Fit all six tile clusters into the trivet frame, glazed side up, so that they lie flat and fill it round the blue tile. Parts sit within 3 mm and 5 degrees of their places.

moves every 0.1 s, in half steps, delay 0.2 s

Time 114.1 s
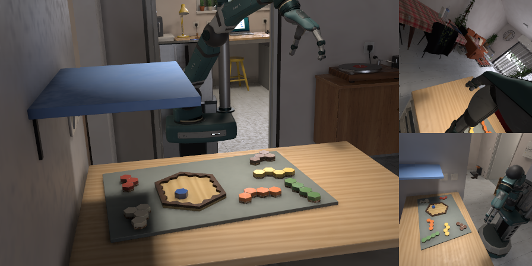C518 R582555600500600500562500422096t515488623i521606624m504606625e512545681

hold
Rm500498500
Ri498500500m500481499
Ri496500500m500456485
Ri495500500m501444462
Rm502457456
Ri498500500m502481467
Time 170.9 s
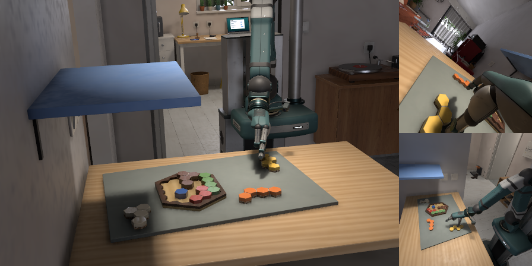C518 R540618550494594468484467407064t515493625i515601625m507543574e553511650

hold
R502500501503502495500t500505500i500494500
R504502505507506490500t500504501i500494501
R506502512510512483500i500496501m500500498
R510502517512516476500t500502500i500497500m499500500
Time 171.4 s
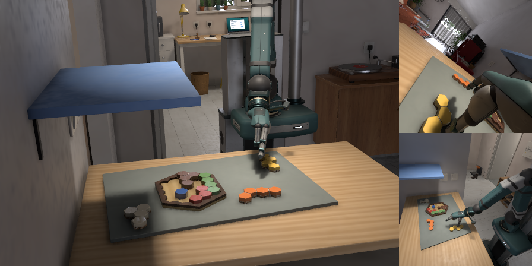C518 R540618551495595469483468407062t515494625i515599626m507543574e554511651

R512504518514518473500t500507499i500498499
R513506519517520473500m500500501
R513506519517522473500t500500499i500498499
R512508518517522476500t500498500i500499500
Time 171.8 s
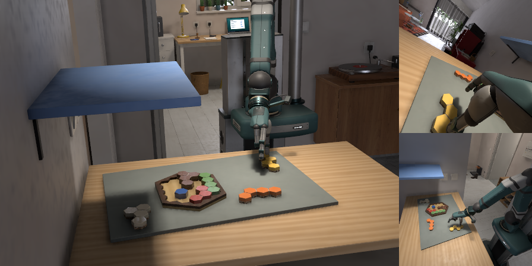C518 R543619554507597476469480407053t515500625i515593626m506543574e554510654

R510516514513516482500t500503500i500494500m500500498
R507526510509512487500t500503500i500498500m500501500
R504530505t500503500i500495500m500500499
R500526503i500501500m500500501
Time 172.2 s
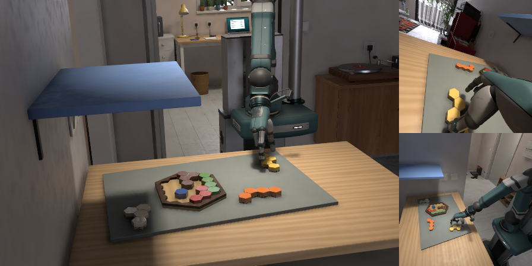C518 R546621558522597485454497411051t515502625i515591625m506543574e554510655

R500516500
hold
hold
hold
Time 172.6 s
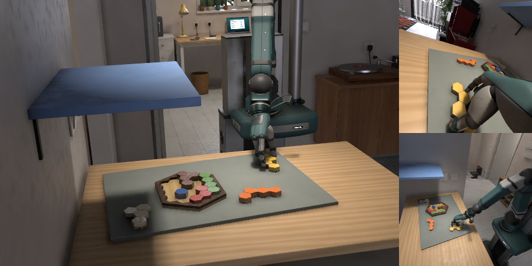C518 R546626559524596487451500413047t515505625i515589625m506543574e554511651

Rt500504500i500494500
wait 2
Rt500503500i501500500
Rt500503500i500501500
Rt500499500
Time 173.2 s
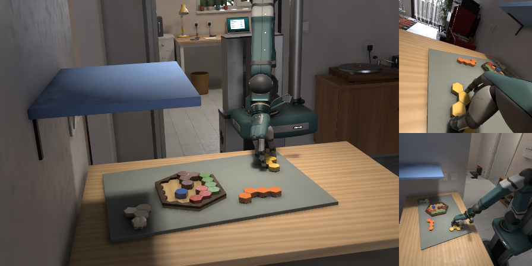C518 R546626559524596487451500413041t515508625i515585625m506543574e554511650

Rt500502500i500495500m500500499
Rm500500497
hold
Rt500503500i500496500m500500497
Rm500500497
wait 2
Rt501509500i501490500
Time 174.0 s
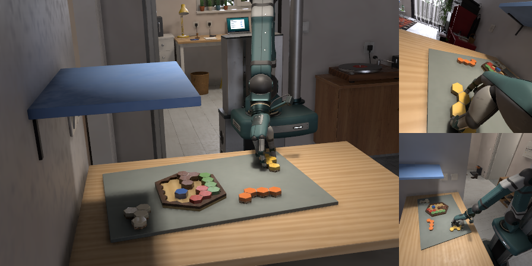C518 R546626559524596487451500413040t515509625i515583625m506544570e554511650

R499498502t501517498i502482498m500500498
R499488502t501525497i502476497m500500497
R497474498i502477496m500500497
R486458488500504500500t501525496i502475495m500500497
R468448475500506500500i502475496
R448460459500510500500m500501498
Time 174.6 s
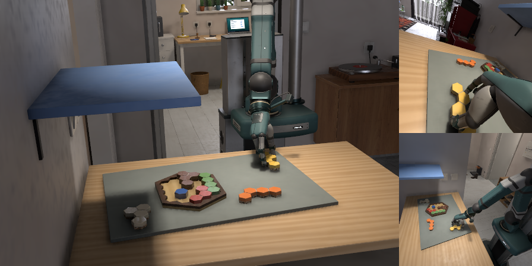C518 R546624559524596487451500413038t515510625i515582625m506544566e554510653

R430478446500514500500
R421492439500516500500
R415498437500514500500
R413500436499514502500
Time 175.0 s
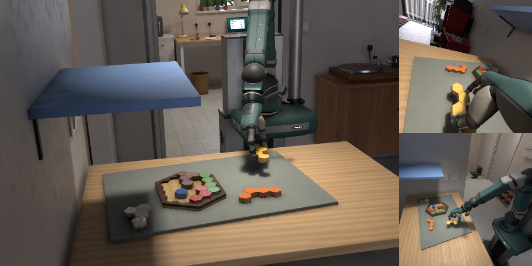C518 R536616551523596485445500416038t515510624i515582625m506544564e553511651

R413500436499512502500
R413500436499512502500
R413500439500512500500
R415500440500510500500
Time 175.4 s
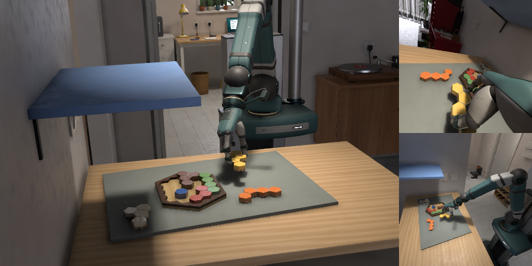C518 R519616537521596483437500422038t515510624i515582625m506545564e547515638

R418500442499510502500
R426504445499508502500
R436508452499506502500
R454512468499504502500
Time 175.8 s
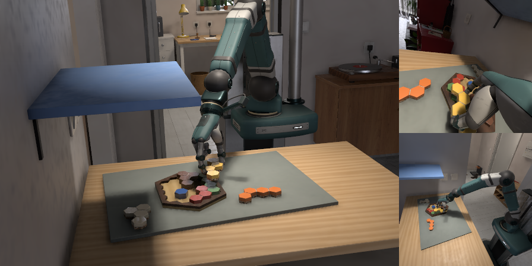C518 R502616524520596482431501427038t515510624i515582625m506545564e539521626

R474512484497504500500
R487506494
R495502497
hold
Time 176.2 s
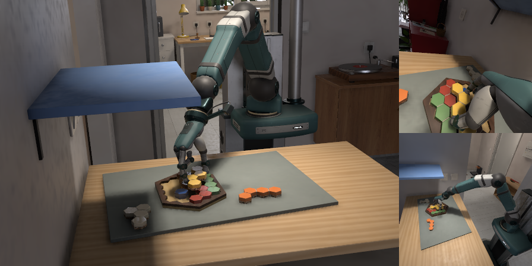C518 R492618516519596481429501430038t515510624i515582625m506545564e534527619

hold
R499500502
hold
R500500500
hold
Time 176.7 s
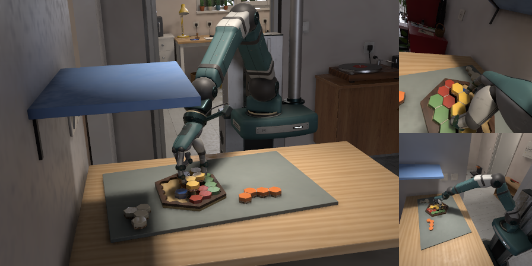C518 R491619516519596480428500430038t515510624i515582625m506545564e533527619

hold
R500502500
R498504499
R500504497498502499500
R500504497
R500504500
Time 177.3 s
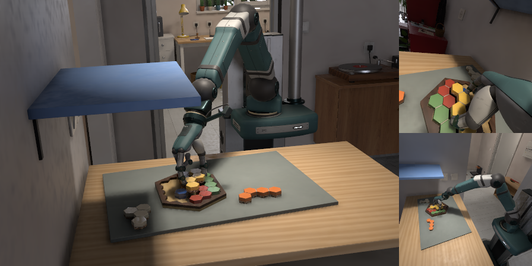C518 R491619515519596480428500430038t515510624i515582625m506545564e533528618

R500504500
R500506500
R500506500
R500506500
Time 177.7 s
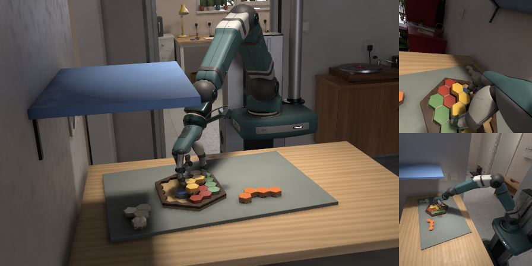C518 R491620515519596480428500431038t515510624i515582625m506545564e533528618

R499506502
R500506500
hold
hold
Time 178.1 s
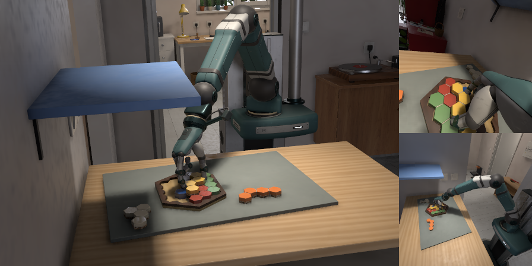C518 R491622515519596480428500431038t515510624i515582625m506545564e533528617

hold
Rt501512499i501487499
Rt501500500i500499500
Rt500498500i500502500
R499500502t500496500i500504500
Rt499495500i500506500m500499503
Rt500495500m500499506
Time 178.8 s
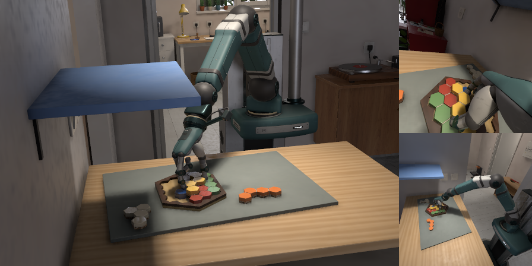C518 R491622515519596480428500431041t515508624i515583625m506545564e533529617

R500488500m500500506
R500478500i501500500m500500506
R500470500t500501500m500500505
R500472500
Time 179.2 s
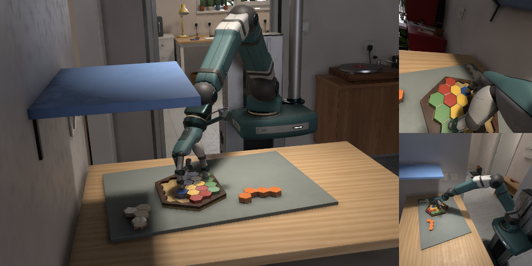C518 R491621515519596480428500431048t515504624i515589626m506544569e533528618

R500482500m500500502
hold
hold
hold
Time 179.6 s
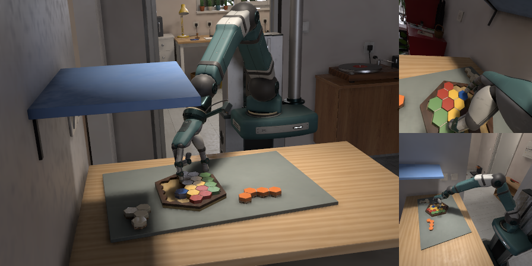C518 R491616515519596480428500431047t515504624i515588626m506543574e534527620

R512500494499496502500t500497500i500504500
R526502487498490506500
R546502476496480512500
R564502469494474515500
R577502464493472517500
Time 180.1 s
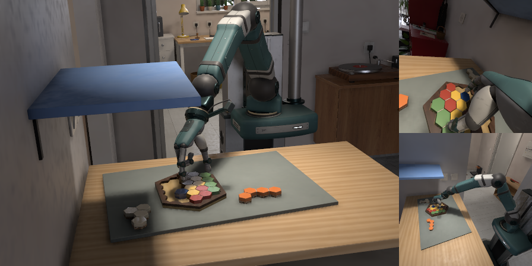C518 R494616514518596480430498428050t515503624i515591626m506544574e535527619

R581502462493470517500
R582502460493468520500
R584502461492468519500
R587504461492470519500
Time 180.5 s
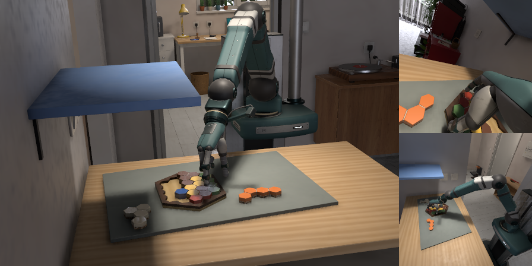C518 R508616507510597478447487416051t515502624i515592626m506544574e539527617

R587504461490470517500
R584504461489472519500
R579502465490474517500
R563502473492480514500
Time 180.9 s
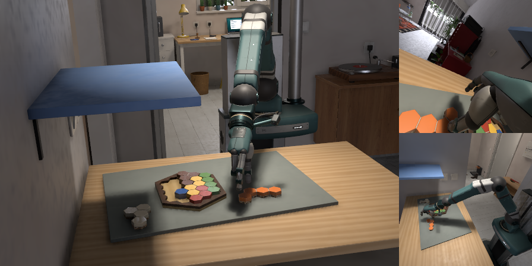C518 R525617498502597474470476408051t515502624i515592626m506544574e545528614

R543502481494486508500
R521500491
R510500497499498502500
hold
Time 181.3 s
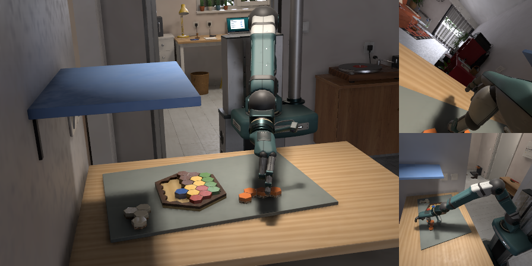C518 R537617492496595468487468406051t515502624i515592626m506544574e549530611

hold
R500514500
R499526502
R499530504
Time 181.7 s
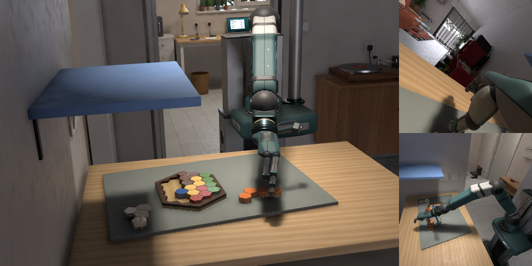C518 R538617492496595468489467406051t515502624i515592626m506544574e549530610

R499526512
R505514521
R508506530
R511500537500500500500
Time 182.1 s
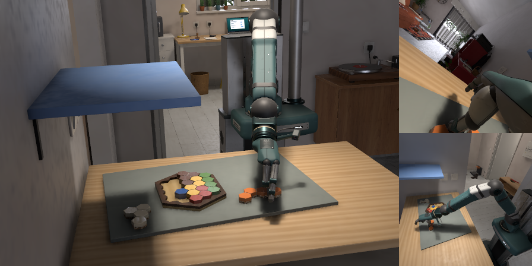C518 R538623493496595468488467406051t515502624i515592626m506544574e549532609

R509500543t500498500
R504500542
R500500544
R496500544
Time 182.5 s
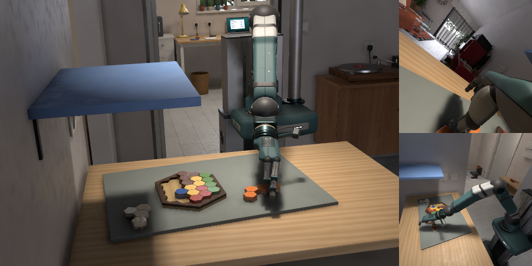C518 R540624500496594467489467406050t515503624i515592626m506544574e550528613

R489500544501504498500
R484500540501504498500
R481502541500504500500
R476500537500504500500
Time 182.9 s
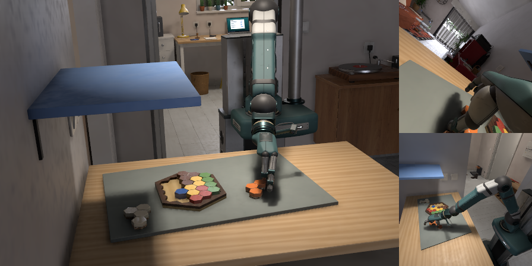C518 R539624509496594468487467406051t515502625i515592626m506544574e550524619

R473500535502506501500
R469500530502506501500
R466500527500508500500
R461500524500508500500
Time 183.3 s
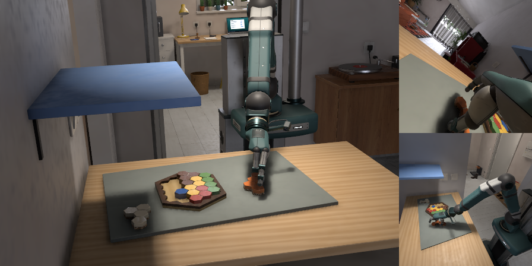C518 R534624518494595468484467407051t516501625i515592626m506544574e549521623

R461500521500508500500t499500500
R458500517500508500500
R458500514500508500500
R461500509500508500500
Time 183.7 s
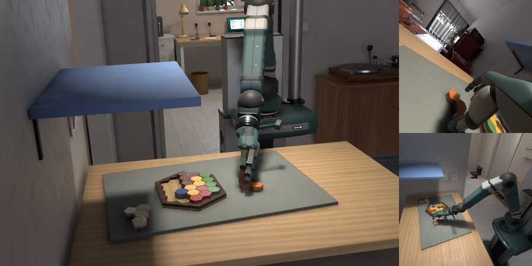C518 R527624523493595468479467408052t516501625i515592626m506544574e547520626

R468498507500506500500
R485492504
R498482503
R503476502
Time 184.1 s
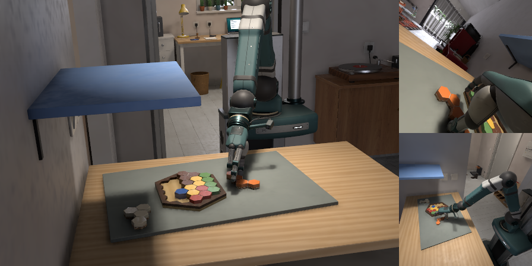C518 R519624525491595469473467409052t515501625i515592626m506544574e545520627

R502476501
R500486500
hold
hold
